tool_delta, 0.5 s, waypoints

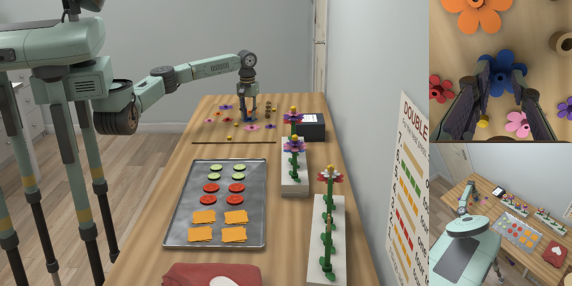R 103 650 1764, 0 100 0, 92 0 -39, 28. Base. Camera 1479, -3 40 92, 100 7 0

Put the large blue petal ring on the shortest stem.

R500500501500500500481 B500500500
